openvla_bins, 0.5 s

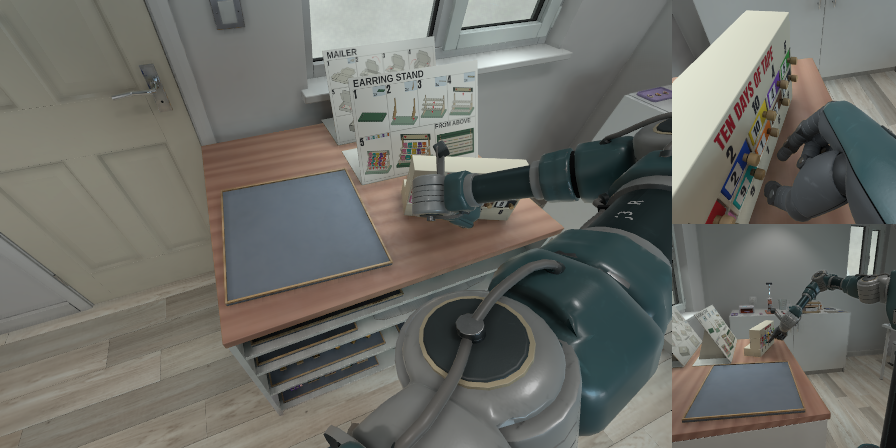R 289 -44 746, 3 6 100, 99 10 -4, 13, tips 15 27 124, 15 66 125, 6 44 74, -10 40 66, -21 39 60. Base. Head -50 48. Camera 1422, 0 -67 -74

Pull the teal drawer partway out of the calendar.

124 127 130 131 130 120 34 128 128 128 128 128 128 128 128 128 128 128 128 128 128 128 128 128 128 128 128
